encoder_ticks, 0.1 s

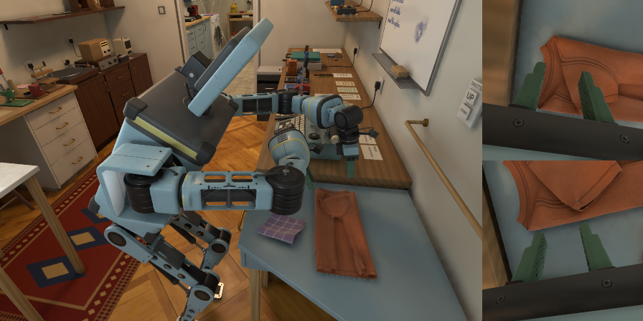R joints 121 -5 -93 92 60 -93 99, 497 112 823, 47 -3 -88, -4 -100 1, 40. L joints 120 31 -80 82 81 -87 51, 635 159 855, 18 -9 -98, 0 -100 9, 40. Torso joints 304. Base. Camera 424 -732 1459, -18 82 -55, 98 19 -4
3426,1987,993,3092,2731,992,3178,40,3410,2395,1136,2982,2965,1059,2630,40,304,0,0,2048

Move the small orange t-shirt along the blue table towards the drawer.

3411,1924,969,2980,2689,1036,3128,40,3383,2356,1118,2912,2938,1074,2600,40,304,0,0,2048
